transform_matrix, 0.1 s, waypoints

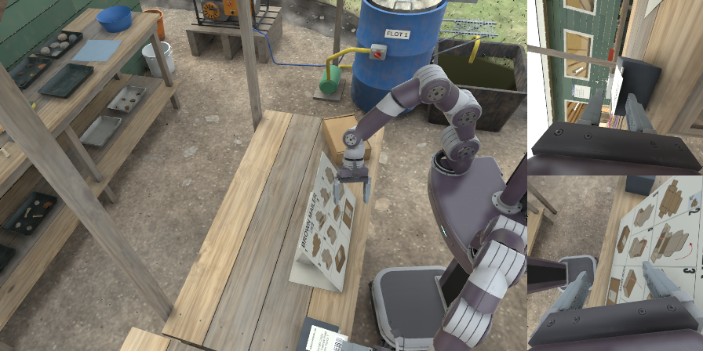R 438 -50 225, 4 51 -86, 99 7 9, 94. L 507 398 78, 94 -33 -6, -6 1 -100, 40. Base. Camera 659 718 1288, 6 -65 -76, -100 0 -8
right matrix: -0.102 0.994 0.043 0.438 0.860 0.066 0.505 -0.050 0.499 0.088 -0.862 0.225; gripper: 0.094
left matrix: -0.334 -0.058 0.941 0.507 -0.942 0.005 -0.334 0.398 0.014 -0.998 -0.056 0.078; gripper: 0.040
base: 0.000 0.000 0.000

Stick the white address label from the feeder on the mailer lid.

right matrix: -0.099 0.994 0.045 0.438 0.864 0.063 0.499 -0.050 0.493 0.089 -0.865 0.225
left matrix: -0.329 -0.059 0.942 0.510 -0.944 0.007 -0.330 0.397 0.013 -0.998 -0.058 0.078; gripper: 0.000
